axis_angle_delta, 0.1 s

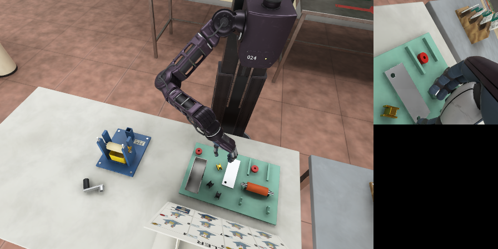R 466 -116 121, 23 -3 -97, 3 100 -3, 34, tips 12 16 105, 17 62 105, 3 63 105, -11 63 102, -23 64 92. Base. Camera 891 -238 860, -60 -4 -80, -9 100 3

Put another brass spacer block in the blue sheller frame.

position: 0.0 -0.1 -0.2; rotation: -0.01 0.59 0.81 17.7; gripper: 3.0; thumb: 0.0 0.5 -0.1; index: 0.0 -0.2 0.0; middle: 0.0 -0.2 0.0; ring: 0.0 -0.2 0.0; little: 0.0 -0.2 0.0
base: 0.0 0.0 0.0
